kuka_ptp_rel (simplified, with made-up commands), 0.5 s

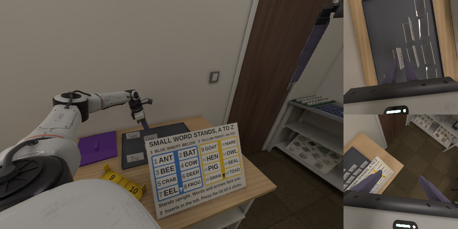R joints 130 -8 -91 37 -76 99 -141, 562 36 521, 41 6 -91, 14 -99 0, 128. L joints 84 79 -99 54 -70 67 -54, 445 662 91, 24 -10 -96, -42 -91 -1, 24. Torso joints 393. Base. Camera 129 69 587, 57 65 -50, 75 -66 0

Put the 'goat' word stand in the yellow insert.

R: PTP_REL {A1 0.01, A2 -0.14, A3 -0.01, A4 -0.20, A5 -0.01, A6 0.03, A7 -0.07}
L: PTP_REL {A1 3.11, A2 -0.57, A3 -6.46, A4 -1.72, A5 4.17, A6 -2.00, A7 0.58}
